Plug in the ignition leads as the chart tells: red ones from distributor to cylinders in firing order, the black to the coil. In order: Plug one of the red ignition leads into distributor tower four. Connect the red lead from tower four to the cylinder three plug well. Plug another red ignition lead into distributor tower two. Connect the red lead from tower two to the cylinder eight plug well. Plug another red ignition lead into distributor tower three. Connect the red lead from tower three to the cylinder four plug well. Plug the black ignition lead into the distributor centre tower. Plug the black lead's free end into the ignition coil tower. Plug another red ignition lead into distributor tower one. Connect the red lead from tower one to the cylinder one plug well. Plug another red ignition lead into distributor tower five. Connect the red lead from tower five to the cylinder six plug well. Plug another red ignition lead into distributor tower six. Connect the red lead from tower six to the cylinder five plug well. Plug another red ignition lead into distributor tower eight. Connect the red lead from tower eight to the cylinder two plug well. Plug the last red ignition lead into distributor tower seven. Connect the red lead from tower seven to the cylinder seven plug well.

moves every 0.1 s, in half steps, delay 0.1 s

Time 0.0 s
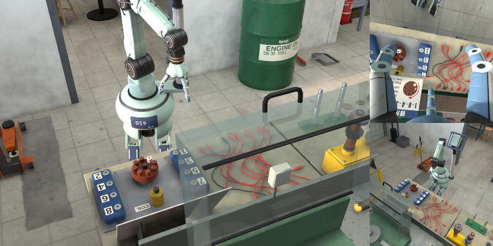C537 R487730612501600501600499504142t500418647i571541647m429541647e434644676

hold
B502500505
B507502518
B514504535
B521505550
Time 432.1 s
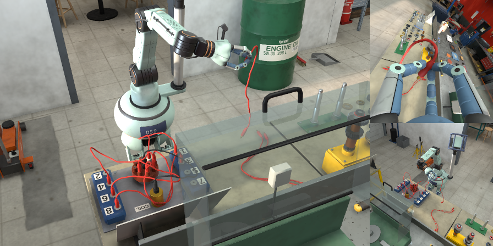C537 R555667567591535521522500403009t500480646i507505644m493504643e459653631

Rt501530481
Rt501530481
Rt501530481
Rt501530481
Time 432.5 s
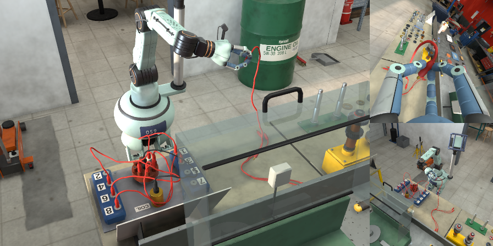C537 R555667567591535521522500403008t500480646i507505644m493504643e459653631

Rt501530481
Rt501530481
Rt501530481
Rt501530481
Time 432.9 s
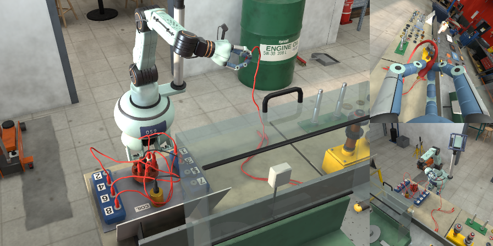C537 R555667567591535521522500403008t500480646i507505644m493504643e459653631

Rt501530481
Rt501530481
Rt501530481
Rt501530481
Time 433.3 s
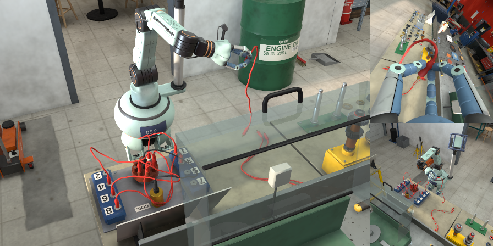C537 R555667567591535521522500403009t500480646i507505644m493504643e459653631

Rt501530481
Rt501530481
Rt501530481
Rt501530481
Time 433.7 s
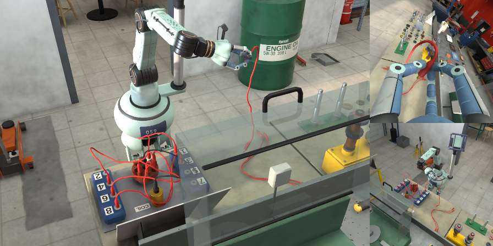C537 R555667567591535521522500403008t500480646i507505644m493504643e459653631

Rt501530481
Rt501530481
Rt501530481
Rt501530481
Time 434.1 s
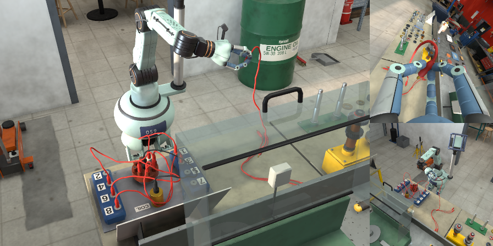C537 R555667567591535521522500403008t500480646i507505644m493504643e459653631

Rt501530481
Rt501530481
Rt501530481
Rt501530481
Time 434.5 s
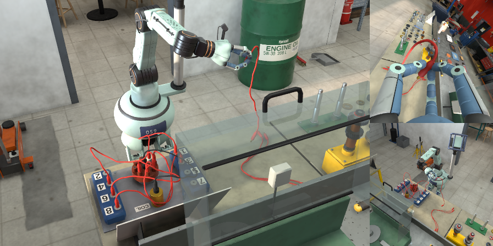C537 R555667567591535521522500403009t500480646i507505644m493504643e459653631

Rt501530481
Rt501530481
Rt501530481
Rt501530481
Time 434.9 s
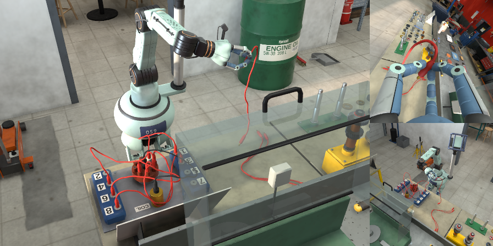C537 R555667567591535521522500403008t500480646i507505644m493504643e459653631

Rt501530481
Rt501530481
Rt501530481
Rt501530481
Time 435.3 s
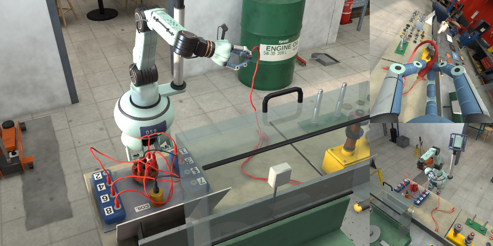C537 R555667567591535521522500403008t500480646i507505644m493504643e459653631

Rt501530481
Rt501530481
Rt501530481
Rt501530481
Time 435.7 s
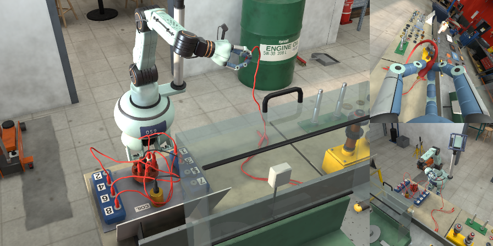C537 R555667567591535521522500403009t500480646i507505644m493504643e459653631

Rt501530481
Rt501530481
Rt501530481
Rt501530481
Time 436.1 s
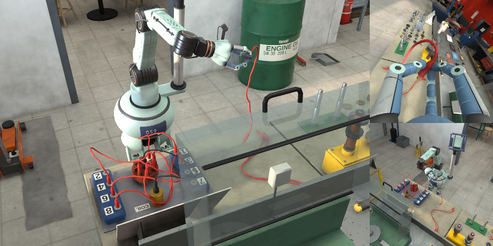C537 R555667567591535521522500403009t500480646i507505644m493504643e459653631

Rt501530481
hold
hold
R484500505
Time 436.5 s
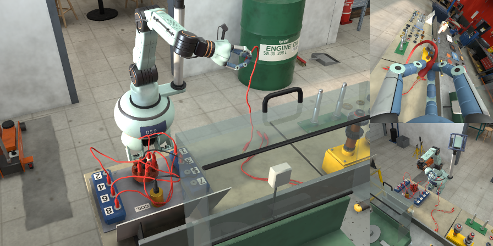C537 R555667567591535521522500403008t500480646i507505644m493504643e459653631

R466500510
R459498512
R459500512
R461500512
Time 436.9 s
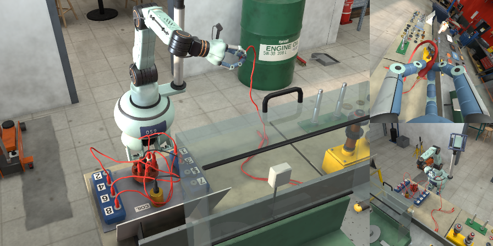C537 R549667569592534521522500403008t500480646i507505644m493504643e456651635

R463500512
R461500512
R461500512
R461500512
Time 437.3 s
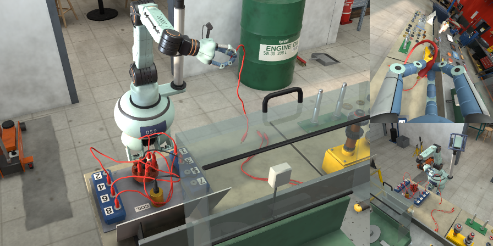C537 R540667571592534521522500402008t500480646i507505644m493504643e452649640

R460500510
R461498512
R463500512
R461500512
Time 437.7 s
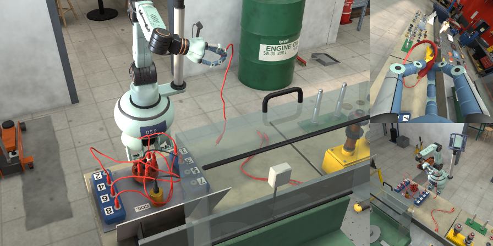C537 R532667574592534521522500402008t500480646i507505644m493504643e450647644

R462504510
R472522505500500502500
R482546501500502506500
R482574497498504508500
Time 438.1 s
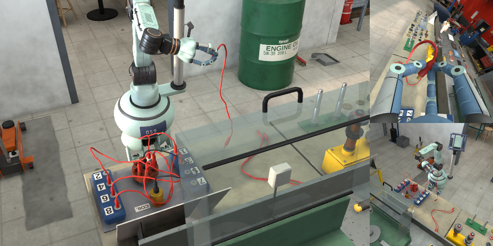C537 R524669576592535520522500402008t500480646i507505644m493504643e448646648

R476594495498504510500
R468602493498504510500
R464602492498506510500
R456598492498508510500
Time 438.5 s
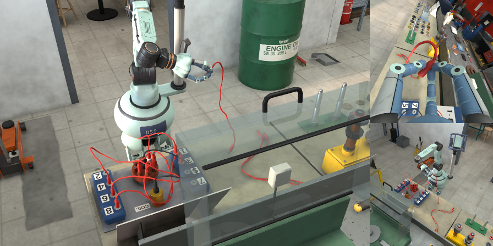C537 R518688575590540517519500402008t500480646i507505644m493504643e448646648

R444592493498510510500
R432582491498510506500
R421570490500512504500
R411560488500516502500
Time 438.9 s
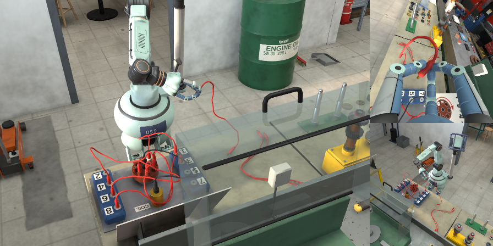C537 R506709573589545510512500401008t500480646i507505644m493504643e447646646

R405550488500516500500
R401542489500516500500
R397540487502516498500
R397538487502516498500
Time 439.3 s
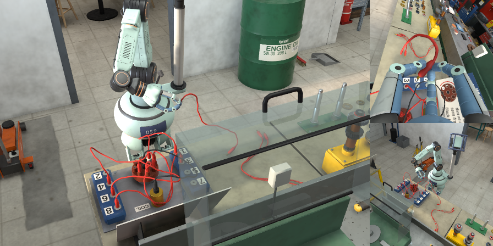C537 R486721570589545499499499400008t500480646i507505644m493504643e444647643

R399536485500516498500
R399538487500516498500
R401542487500518496500
R405548484500518496500
